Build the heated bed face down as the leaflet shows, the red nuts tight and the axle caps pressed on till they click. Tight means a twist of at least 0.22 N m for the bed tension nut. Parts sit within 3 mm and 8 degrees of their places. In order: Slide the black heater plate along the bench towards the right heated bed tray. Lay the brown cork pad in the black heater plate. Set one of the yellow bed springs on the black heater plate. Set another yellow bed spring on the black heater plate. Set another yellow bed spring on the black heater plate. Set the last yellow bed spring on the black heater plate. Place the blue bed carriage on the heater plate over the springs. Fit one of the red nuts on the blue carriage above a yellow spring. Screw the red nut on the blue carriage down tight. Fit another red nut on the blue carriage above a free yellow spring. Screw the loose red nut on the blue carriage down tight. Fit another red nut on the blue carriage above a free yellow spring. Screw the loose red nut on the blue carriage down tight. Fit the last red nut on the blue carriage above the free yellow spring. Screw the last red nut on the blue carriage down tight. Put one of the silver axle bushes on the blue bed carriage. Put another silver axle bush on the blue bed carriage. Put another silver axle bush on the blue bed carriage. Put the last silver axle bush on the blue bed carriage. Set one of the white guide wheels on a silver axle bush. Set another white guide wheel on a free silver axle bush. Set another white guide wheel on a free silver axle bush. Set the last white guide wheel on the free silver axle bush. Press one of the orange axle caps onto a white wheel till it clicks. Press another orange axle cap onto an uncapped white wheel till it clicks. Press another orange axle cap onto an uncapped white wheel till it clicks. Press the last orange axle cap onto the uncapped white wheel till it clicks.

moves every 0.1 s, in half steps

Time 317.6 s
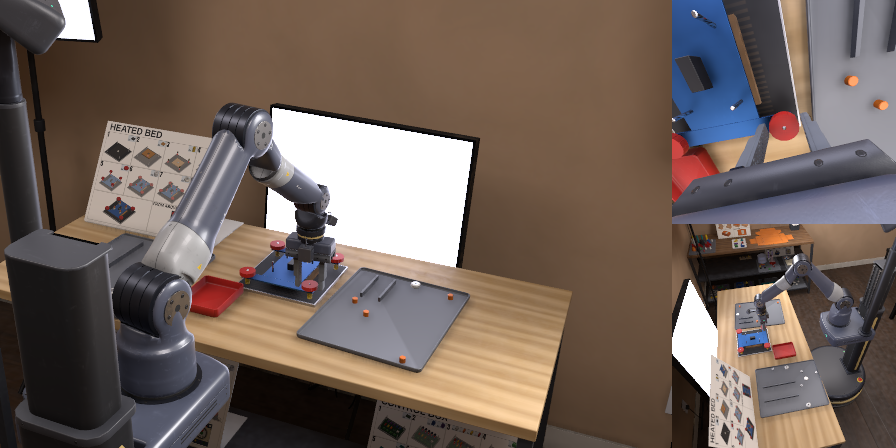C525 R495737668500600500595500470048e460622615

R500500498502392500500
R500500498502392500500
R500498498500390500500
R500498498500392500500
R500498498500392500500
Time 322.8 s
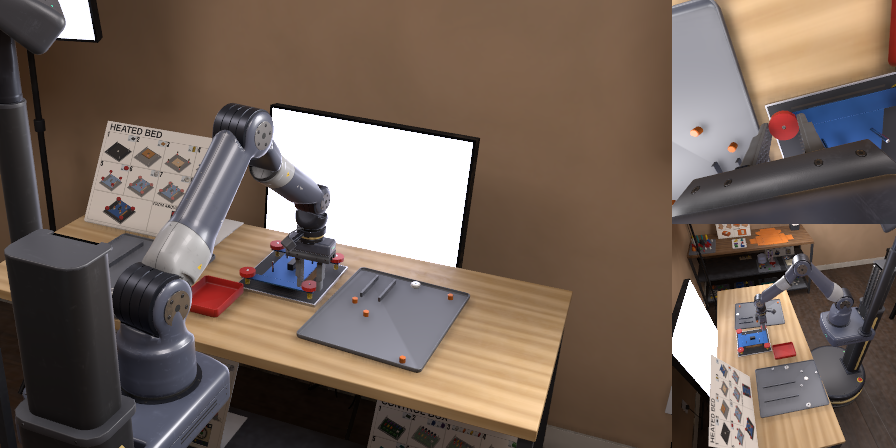C525 R495737668500600500407500536039e460622615

R500496498500500500500
R500498498500498500514
R500498498500492500509
R498498498500478500500
R498500498500442500500
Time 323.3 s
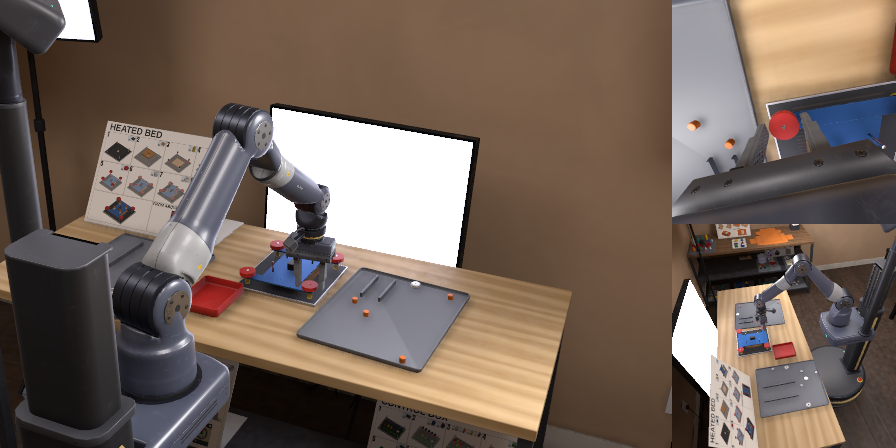C525 R495737668500600500403500523048e460622615

R498500498500408500500
R500500498500394500500
R500498498500390500500
R500498498500392500500
R500498498500392500500
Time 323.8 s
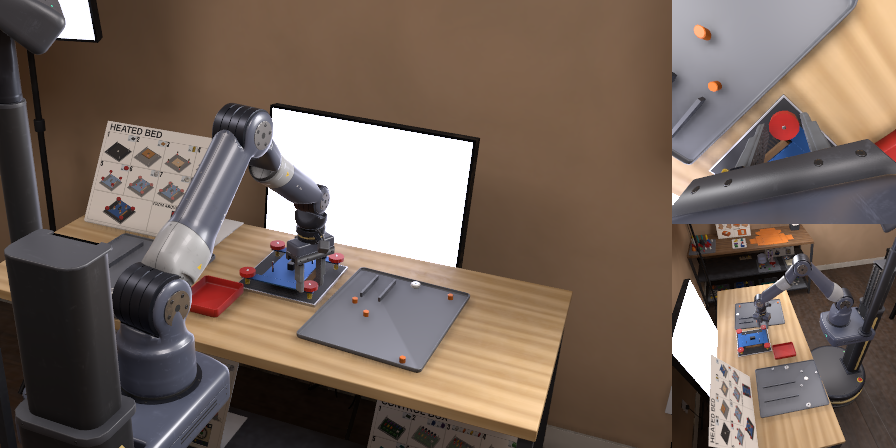C525 R495737668500600500421500438048e460622615

R500498498500392500500
R500498498500390500500
R500498498500390500500
R500498498500390502500
R500498498500392502500
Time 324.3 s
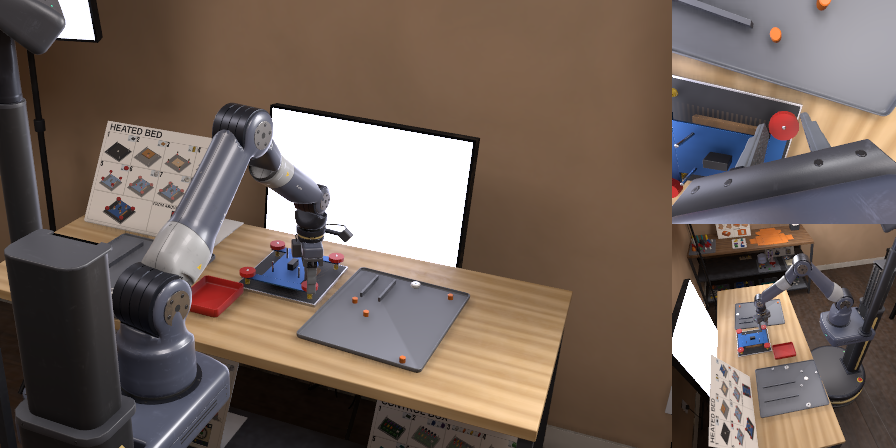C525 R495737667500600500513500401048e460622615

R500500500500392500500
R498500500500390500500
R498498498500392500500
R500498498500392500500
R500498498500392500500
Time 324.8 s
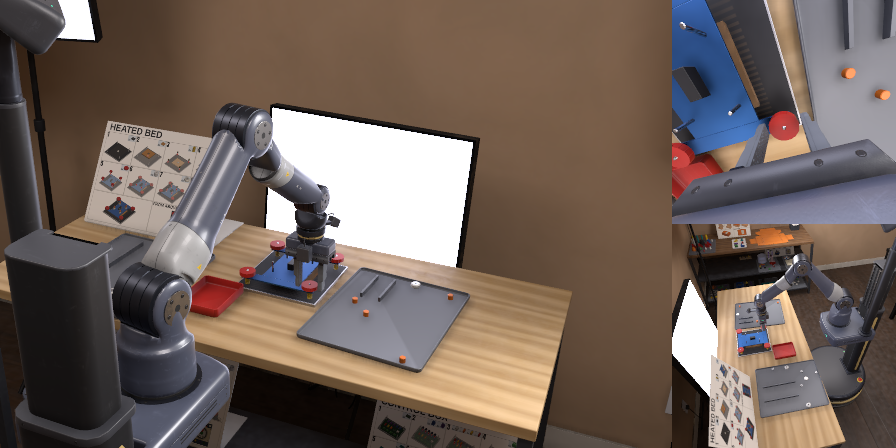C525 R495737668500600500595500469048e460622615

R500500498500392500500
R498498498502390500500
R498498498500390500500
R500498498500392500500
R500500500500392500500
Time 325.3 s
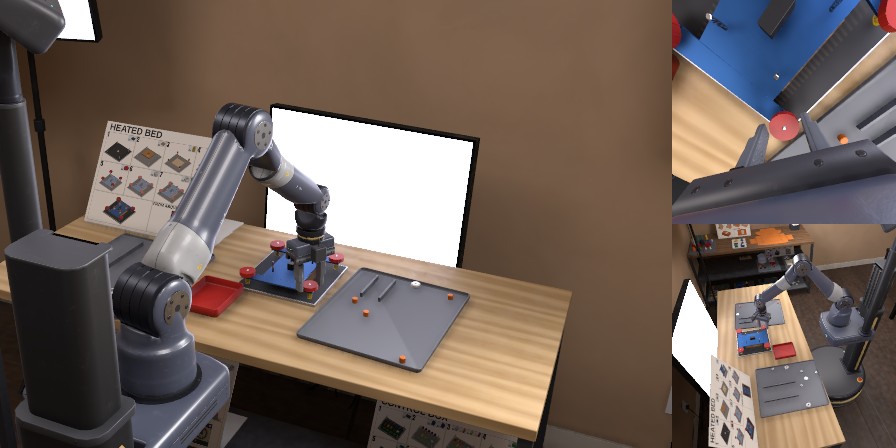C525 R494737668500600500576500565048e460622615

R500498498500392500500
R500498498500390500500
R500498498500390500500
R500500498500392500500
R498498498500392500500
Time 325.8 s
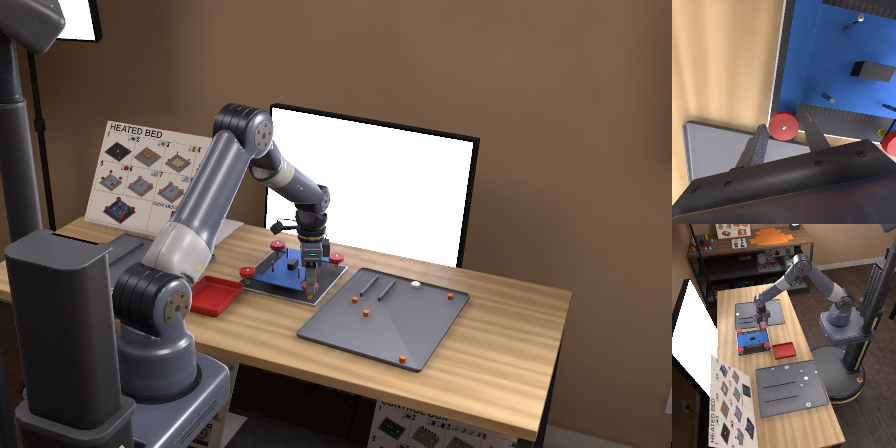C525 R495737668500600500483500598048e460622615

R498498498500390500500
R500498498500398502460
R500500498500434502460
R500500498502470500460
R500498498502492500460
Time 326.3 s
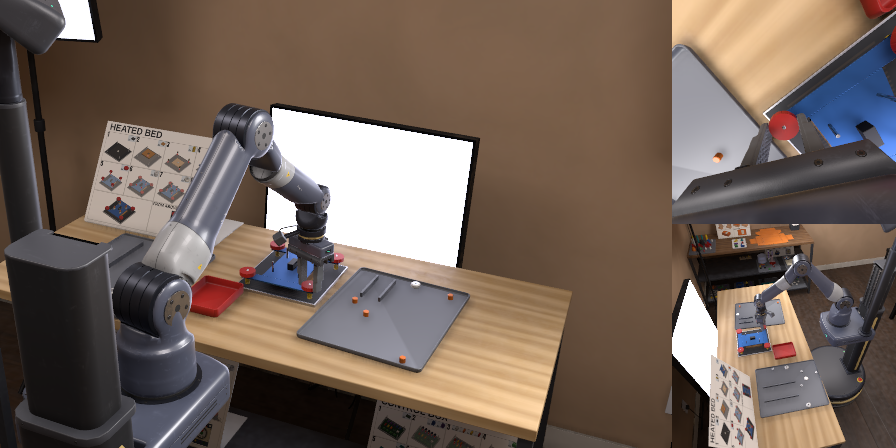C525 R495737667500600500428500570039e461622615

hold
R500498498500500500500
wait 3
R500498498500544500500
R500498498500588500500
R500498498500602500500
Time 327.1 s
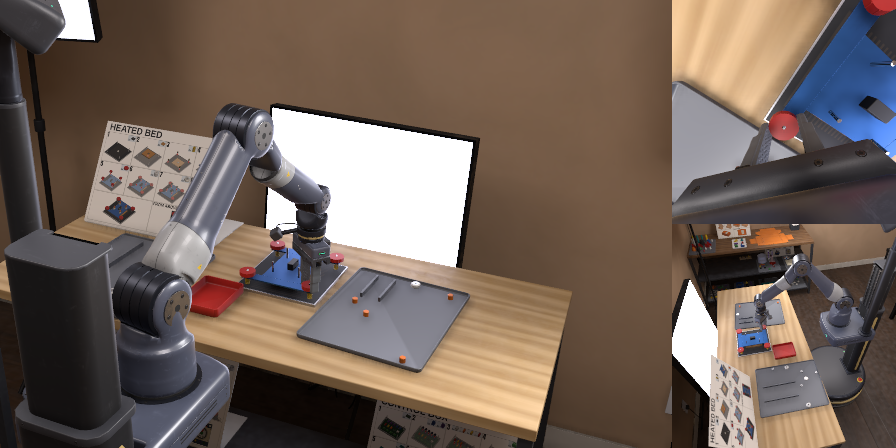C525 R495737667499600500462500593039e461622615

R500498498500602500500
R500498498500604500500
R500498498500604500500
R500498500500604500500
R500498500500604500500
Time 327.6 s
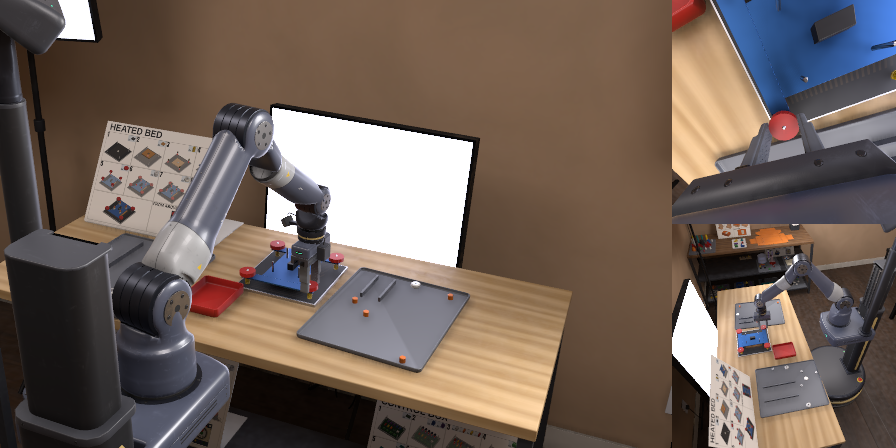C525 R495737667499600500547500588039e461622615

R500498500500604500500
R500498500500604500500
R500498500500604500500
R500498500500604500500
R500498500498604500500
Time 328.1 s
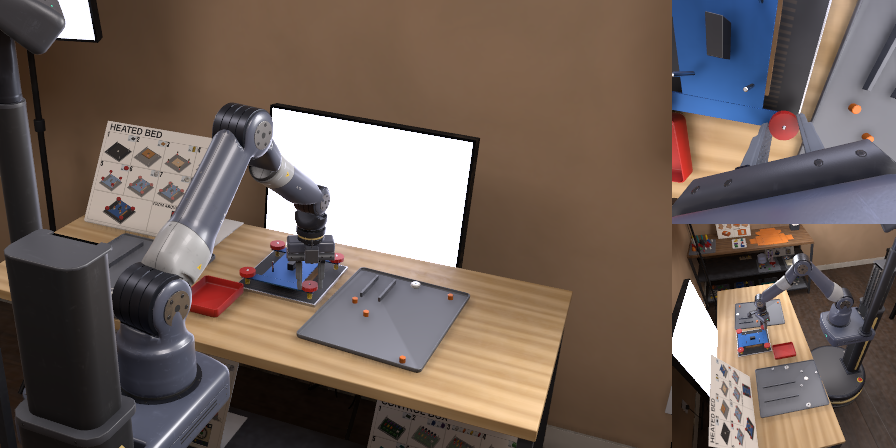C525 R495737667500600501600500500039e460622614

R500498500498604500500
R500498500500604500500
R500498500500604500500
R500498498500604498500
R500498498500604498500
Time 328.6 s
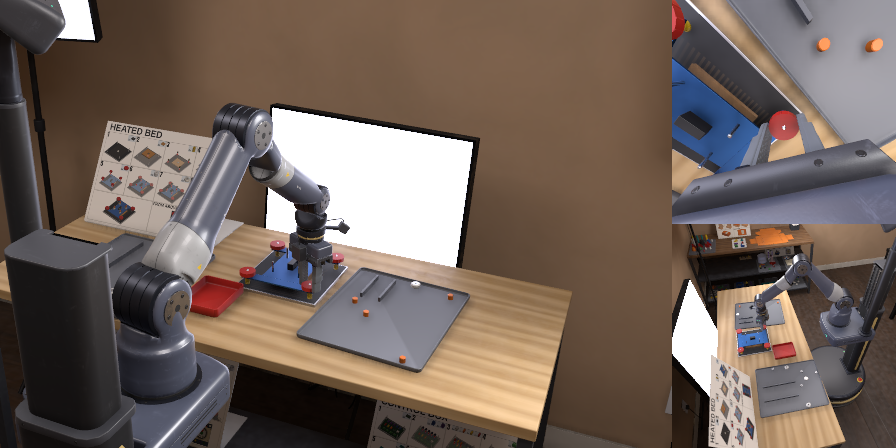C525 R494737667500600500555500417039e460622615

R500498498500604500500
R500498498500604500500
R500498498500604500500
R500498498500604500500
R500498498498604500500
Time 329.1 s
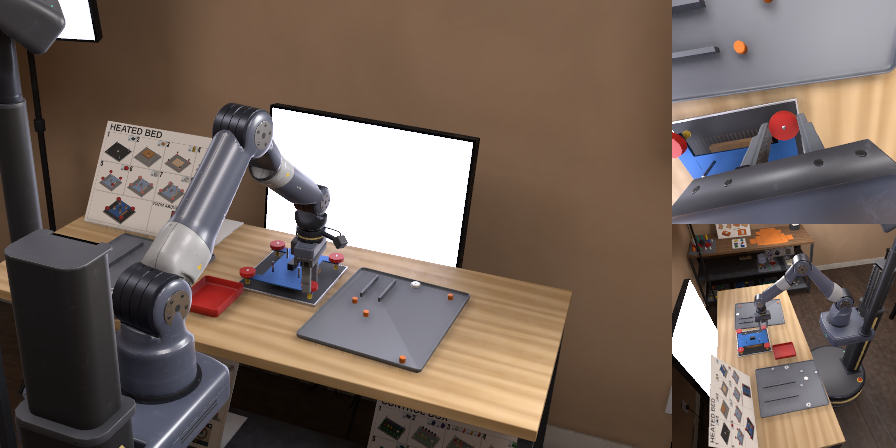C525 R494737667500600500461500408039e460622615

R500498498498602500500
R500498498498602500500
R500498498498604500500
R500498498500604500500
R500498498500604500500
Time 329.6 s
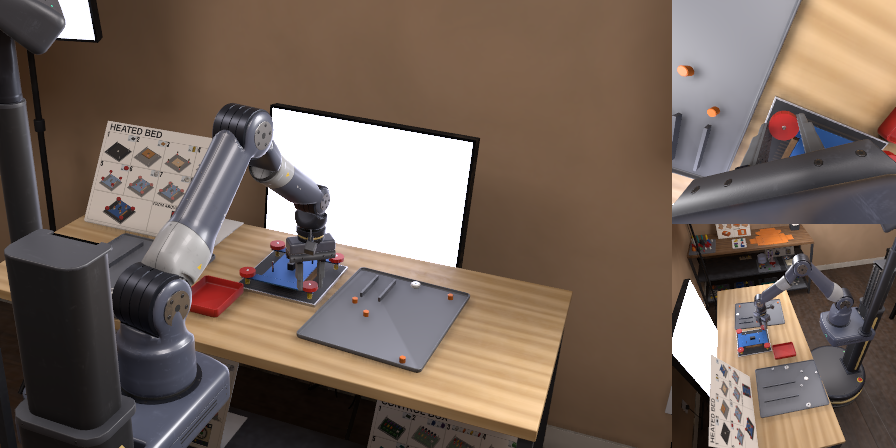C525 R495737667500600500402500480039e460622615

R500498498500604500500
R500498498500598500500
R500498498500560500500
R500498498500522500500
hold
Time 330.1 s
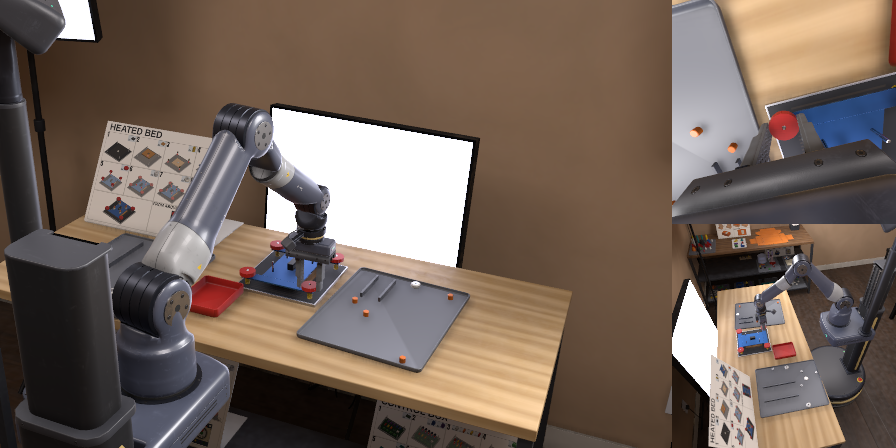C525 R495737667500600500407500536039e461622615

hold
R500498498500490500514
R500498498500476500509
R500498498500442500500
R498498498500408500500
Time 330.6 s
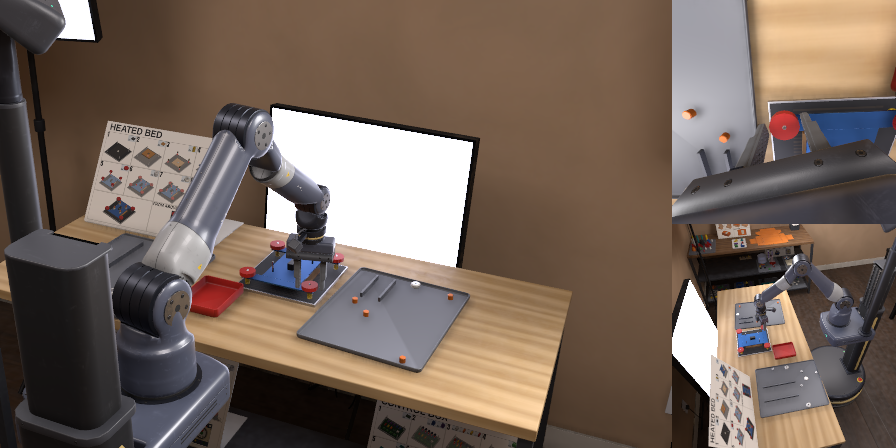C525 R495737667500600500400500505048e461622615

R498500498500392500500
R500500498500392500500
R500498498500392500500
R500498498500390500500
R500498498500392500500
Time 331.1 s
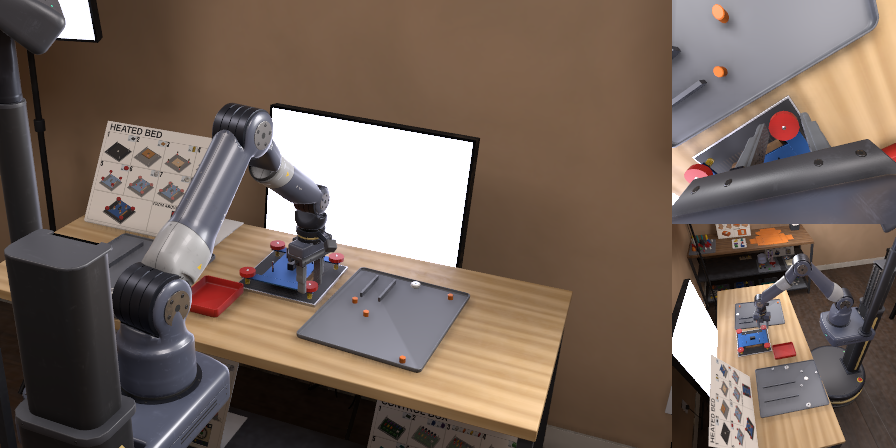C525 R495737667501600500436500423048e460622615

R500498500500392500500
R500498500500390500500
R498500498500390502500
R498500498500392502500
R500498498500392500500
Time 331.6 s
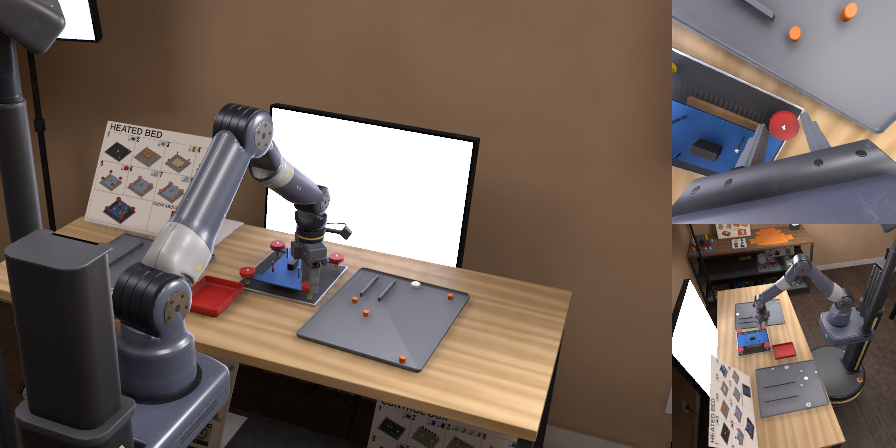C525 R494737668500600500543500410048e460622615

R500498498500392500500
R500498498500392500500
R500498498500392500500
R500498498500390500500
R500498500500392500500
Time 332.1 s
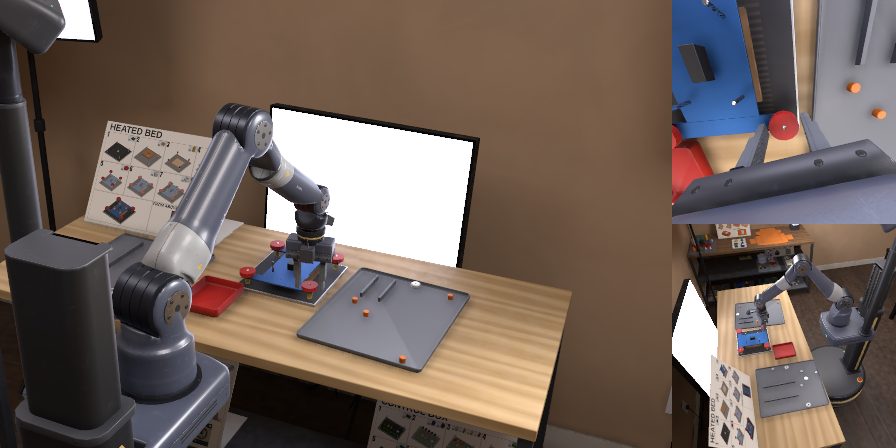C525 R495737668500600500599500489048e460622615

R500500500502392500500
R498500498500390500500
R498498496500390500500
R500498498500392500500
R500498498500392500500
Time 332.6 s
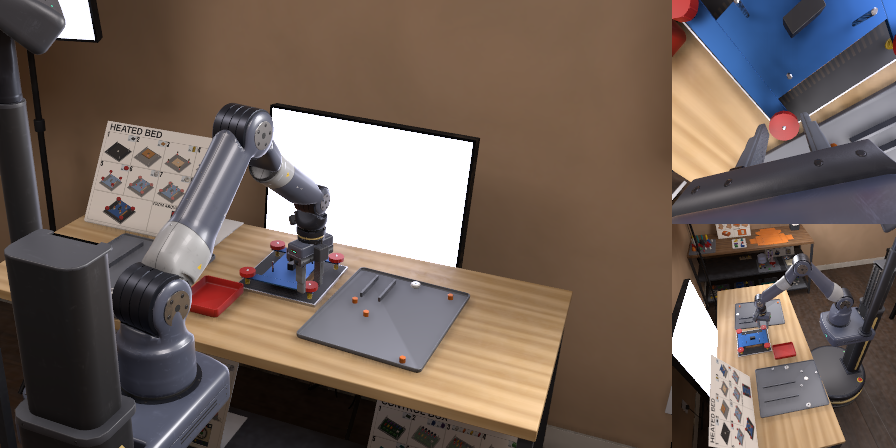C525 R495737667500600500560500580048e460622615

R500498498500392500500
R500498498500390500500
R500498498500390500500
R498500498500392500500
R498500498500390500500
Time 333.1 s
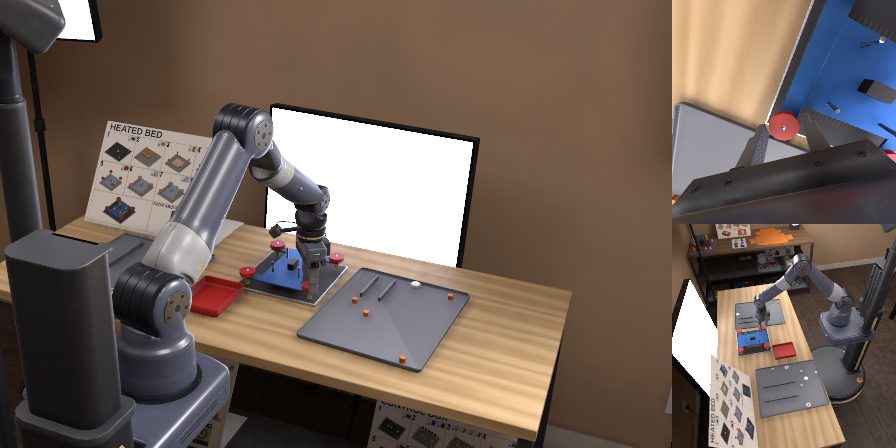C525 R494737667500600500463500593048e460622615

R500498498500398502460
R500498500500432502460
R500498498502468500460
R500500498502490500490
R500500498500500500490
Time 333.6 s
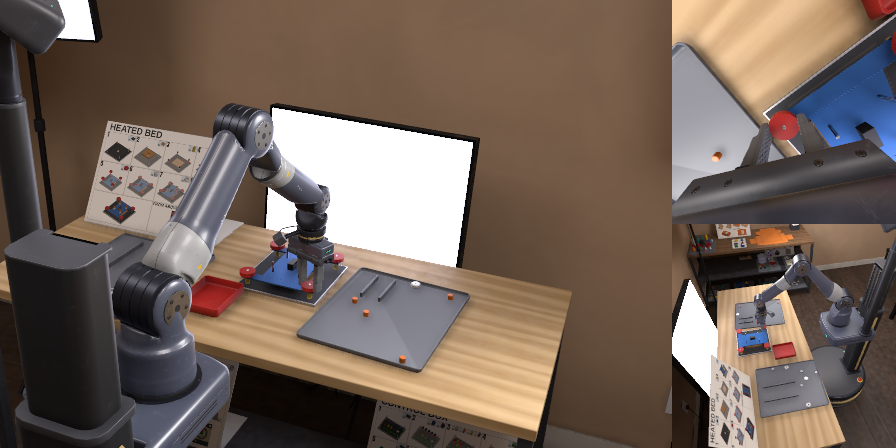C525 R495737667500600500427500569039e461622615

R500500498500500500490
hold
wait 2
R500500498500544500500
R500500498500588500500
R500500498500602500500
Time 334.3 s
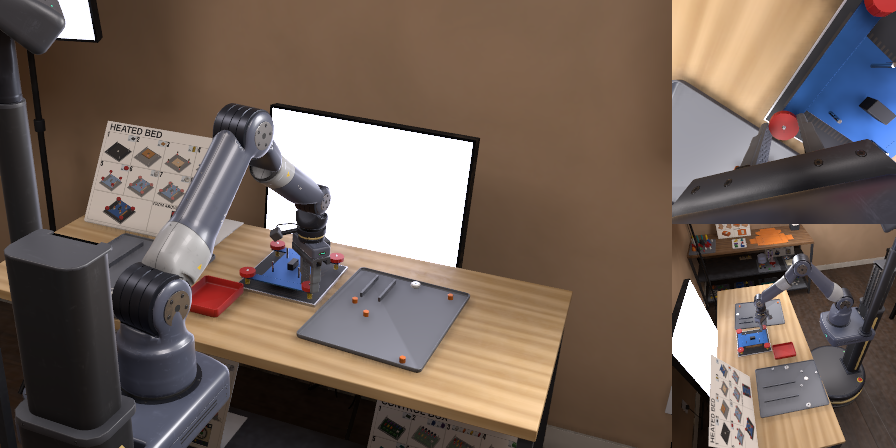C525 R495737667499600500462500592039e461622615

R500500498500604500500
R500500498500602500500
R500500498500604500500
R500500500500604500500
R500500500500604500500
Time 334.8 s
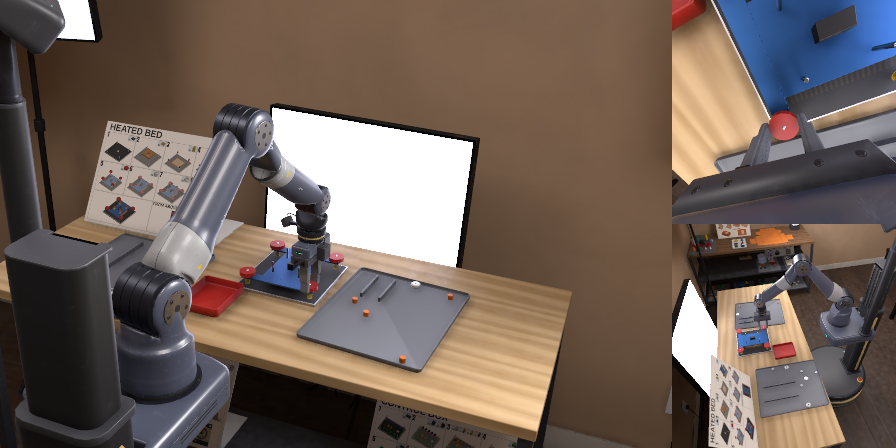C525 R495737667500600501555500584039e461622615

R500498500500604500500
R500498500500604500500
R500498500500602500500
R500498500500602500500
R500498500500604500500
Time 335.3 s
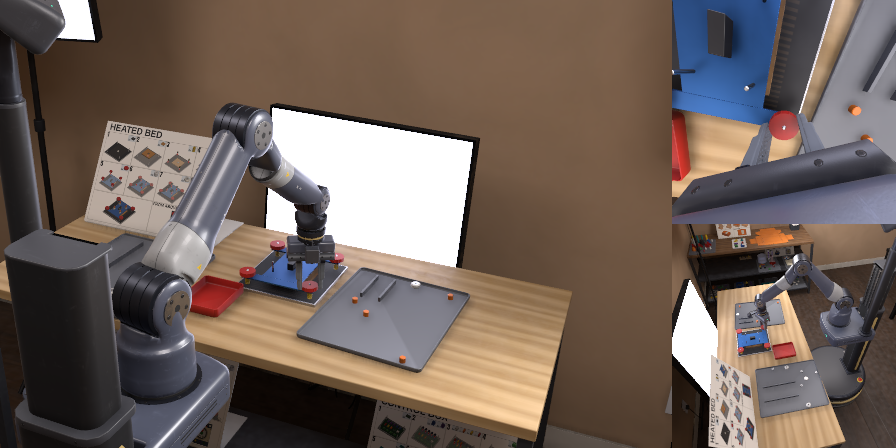C525 R495737667500600501600500502039e460622614

R500498498500604500500
R500498498500604500500
R500498498500606500500
R500498498500604500500
R500498498500602500500
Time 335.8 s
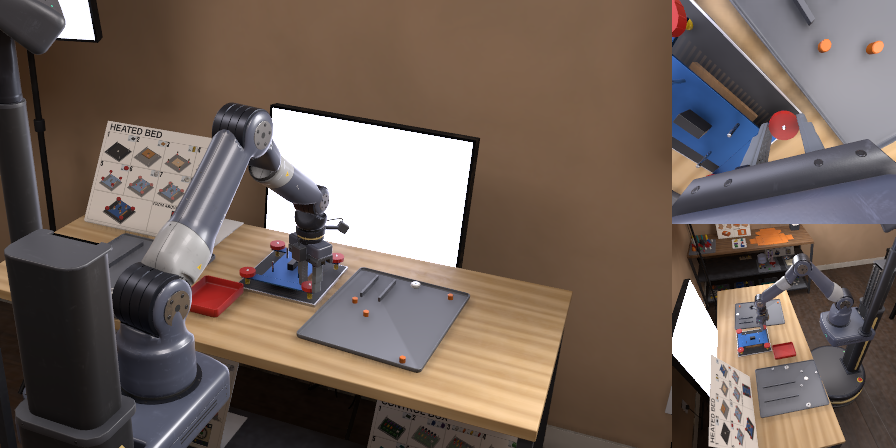C525 R495737667501600500557500418039e460622615

R500498498500602500500
R500498498500596500500
R500498498500560500500
hold
hold
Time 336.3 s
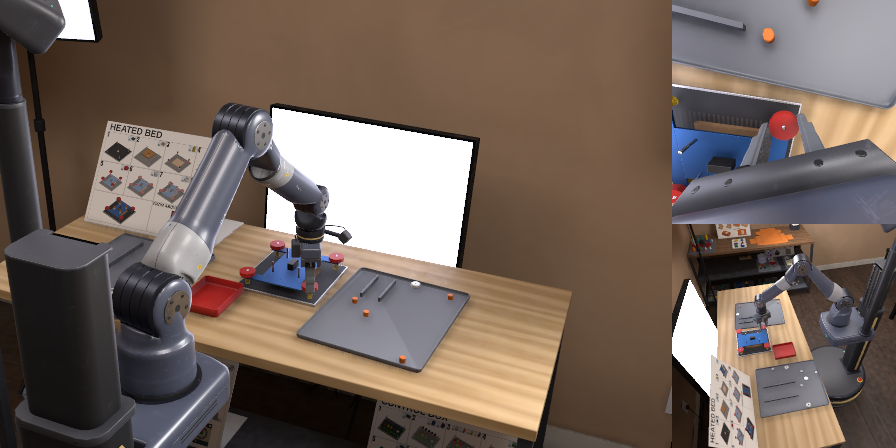C525 R495737667501600500505500400039e460622615

hold
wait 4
R502498498500522500500
R502498498500546500500
R502498498500554500500
R502498498500554500500
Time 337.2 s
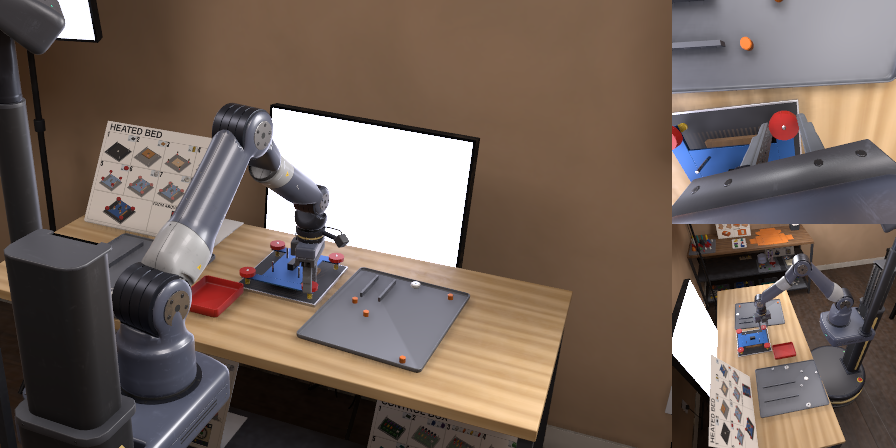C525 R495737667501600500474500403039e460622615

R500498498500552500500
R500498498500554500500
R500498498500554500500
R502498498500552500500
R502498498500554500500
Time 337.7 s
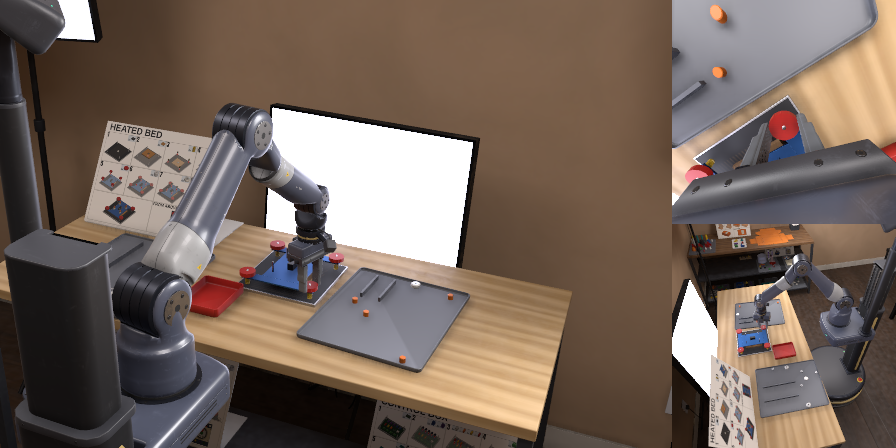C525 R495737667501600500432500427039e460622615

R502498498500552500500
R500498498500540500500
R500498498500526500500
R500498498500520500500
R500498498500520500500
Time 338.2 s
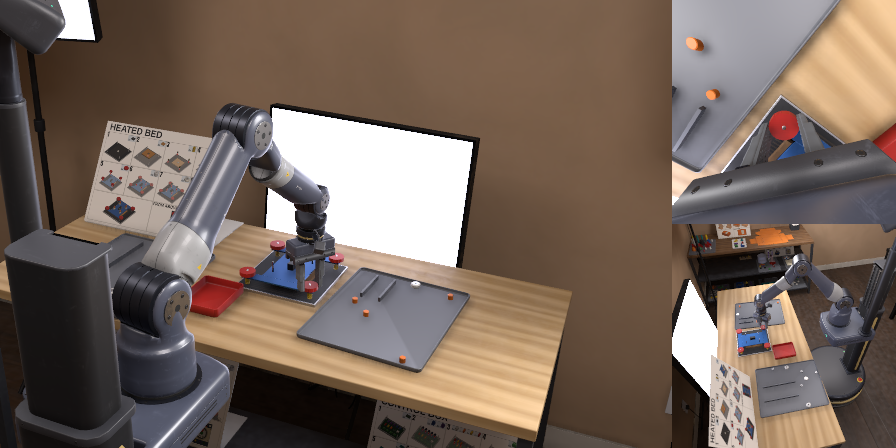C525 R495737667500600500414500449039e460622615

R500498498500496500500
hold
hold
hold
hold
R500498498500498500514
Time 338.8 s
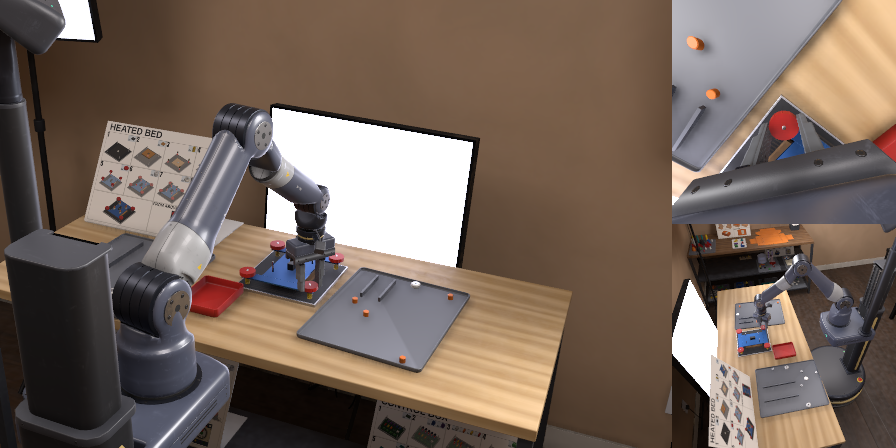C525 R495737667500600499415500447038e460622615

R500498498500498500512
hold
hold
R498492498
R496470498
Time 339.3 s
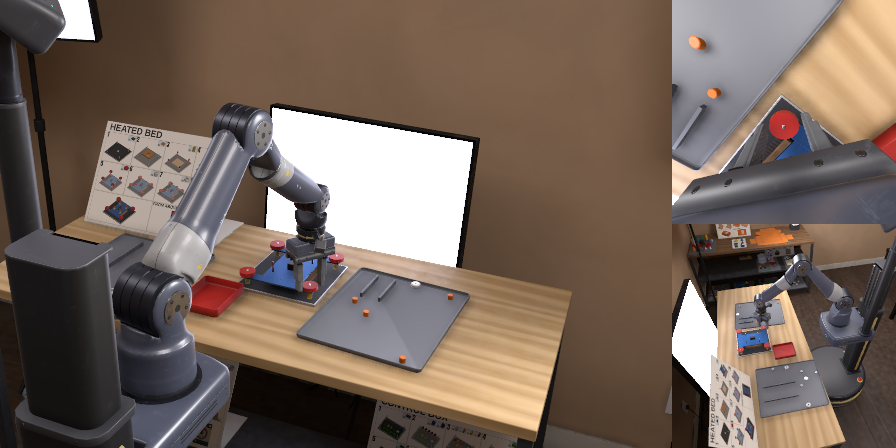C525 R494736667500600499416500446050e460622615

R484450499500494500479
R454442497502484500500
R424452496500474500500
R404472496500468500500
R392492498500466500500
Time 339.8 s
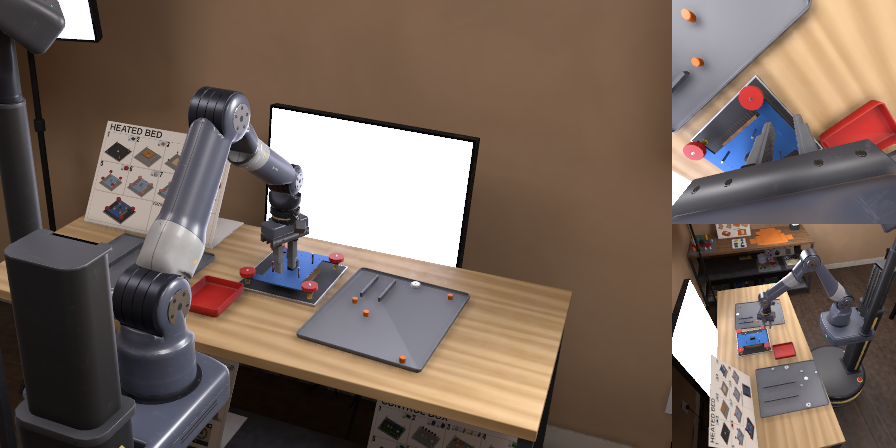C525 R477725667501600500429501430029e450613609

R390498496500464500500
R390498496500462502500
R392498496500464502500
R390498498500464502500
R388500497500464502500
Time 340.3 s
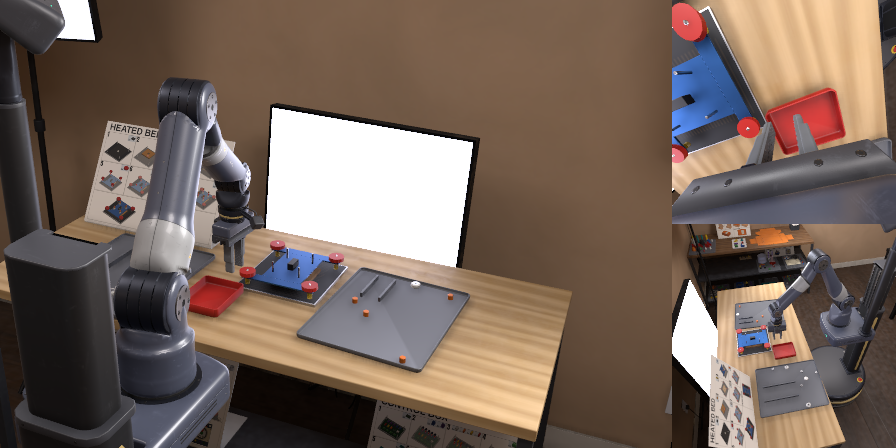C525 R446725667501600500457500410029e435608608

R390500496500464502500
R392498496500464500500
R390498498502464500500
R392500496500464502500
R392500496500464502500
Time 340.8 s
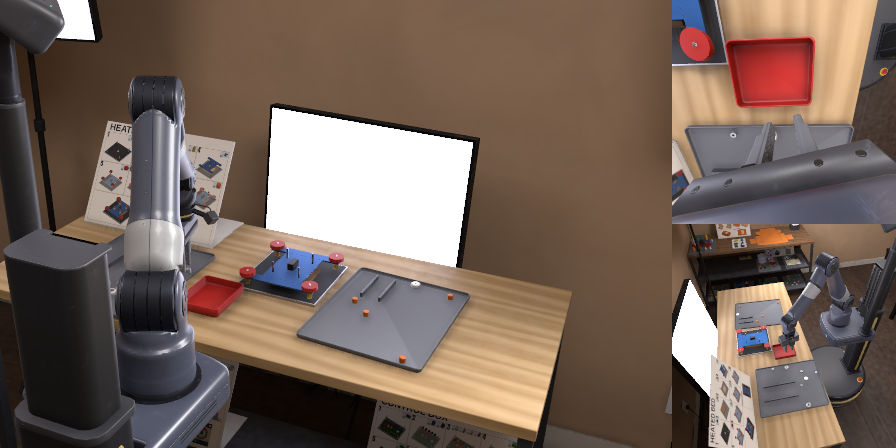C525 R416725667501600500491500400029e422607607

R390498496500464502500
R392500496500464502500
R396508496500464502500
R412522497500470502500
R442542499500482502500
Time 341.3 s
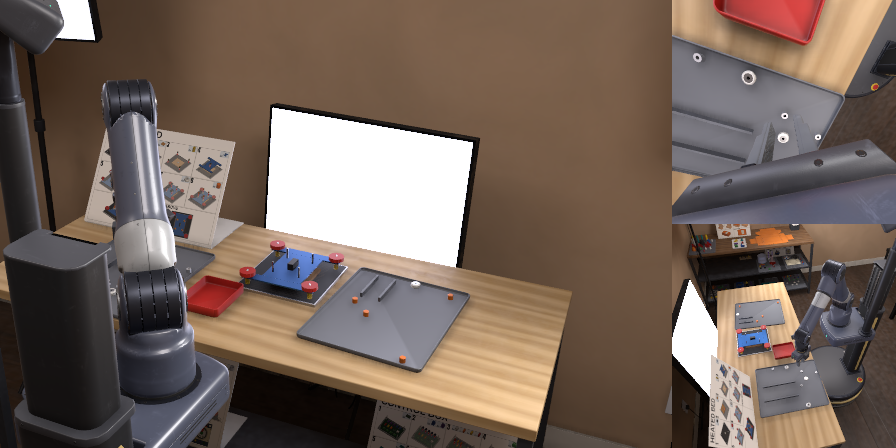C525 R389729666500600500522500402029e408610608

R470552498500490502500
R492540500
R500524498
R502510498
hold
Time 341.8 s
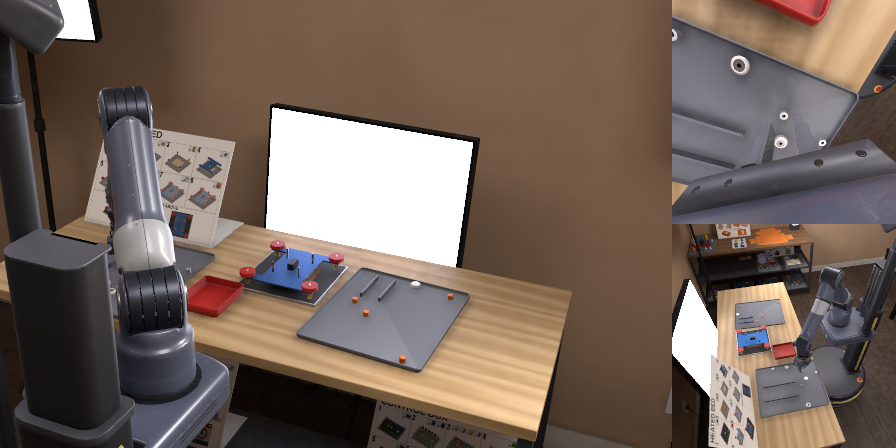C525 R387737666500600500524500403029e405615614

hold
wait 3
R504518500
R504536500500502498500
R504538500
R502526498
